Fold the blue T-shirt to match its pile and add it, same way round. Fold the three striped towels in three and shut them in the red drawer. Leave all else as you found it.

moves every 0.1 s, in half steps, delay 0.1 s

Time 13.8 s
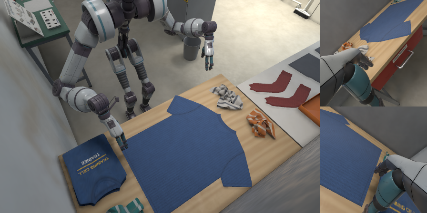C555 R442758376500600500553500415118t522489653i530627654m506627654e342749458 L588763536500600500483500599118t522511653i530373654m506372654e527760641

R502512496t500511500i500490500m500489500 L499500442500492500500t500489500i500509500m500511500
R502512496t500511500i500490500m500489500 L498498430500492500500t500489500i500510500m500511500
R502512498t500511500i500490500m500489500 L497498424500492500500t499489500i500510500m500511500e533520443
R502514498t500510500i500490500m500489500 L493498424498492500500t499490500i500511500m500511500
R500514498t500511500i500489500m500489500 L489500425498492498500t500489500i500511500m500511500
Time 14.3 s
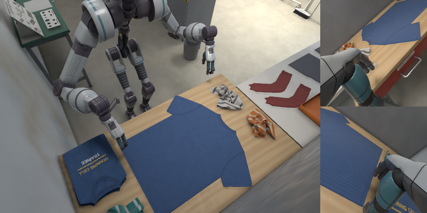C555 R442761375500600500553500415085t522505653i530610655m506610654e342750459 L588763520500600501477499597085t522495653i530389655m506390654e536763630

R500514498t500510500i500489500m500489500 L485500425498492498500t500490500i500511500m500511500
R502514498t500510500i500489500m500489500 L481498425498490500500t500490500i500511500m500511500
R502516498t500509500i500489500m500489500 L475498428498490500500t500491500i500511500m500511500
R502516498t500509500i500495500m500495500 L469498431500490498500t500491500i500505500m500505500e502524436
R500518498t500502500i500495500m500495500 L458500436500490498500t500498500i500505500m500504500
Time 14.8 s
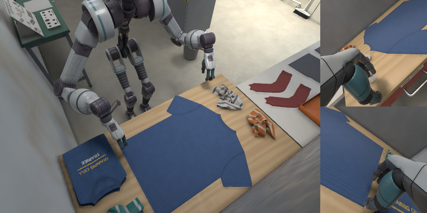C555 R443765374500600500553500415052t522521653i530593655m506593654e343751460 L584763501499600500468500595052t521479653i530407655m506407655e542768614

R500518498502500500500t500503499i500496499 L449500442498488500500t500497499i500505499
R502518498t500499500i500499500m500499500 L441502451498490500500t500501500i500501500m500501500
R502518498500500500500t500503500i500499500m500499500 L440506455498492500500t500497500i500501500m500501500
R502518500t500505500i500497500m500498500 L438510458500494500500t501495500i500503500m500502500
R500516500t499500500i500499500m500499500 L438516458500494500500t500499500i501500500m500501500
